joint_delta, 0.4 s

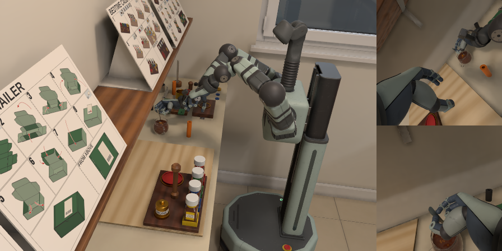R joints 122 4 54 95 34 38 57, 625 78 101, 50 76 -42, 83 -56 -3, 1, tips 15 28 91, 16 46 91, 6 37 54, -9 36 48. L joints 161 41 59 118 72 -19 -18, 442 198 211, 0 0 -100, -100 1 0, 46, tips 13 -10 104, 20 -69 106, 5 -69 105, -9 -34 55. Torso joints 533. Base. Camera 330 1644 977, 8 -86 -51, -99 -13 6

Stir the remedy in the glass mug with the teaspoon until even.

R498476519498535508528499t501504499i500497499m500500500r500500500 L500500500499500500500501t500500500i500500500m500500500r500500500 B500500500
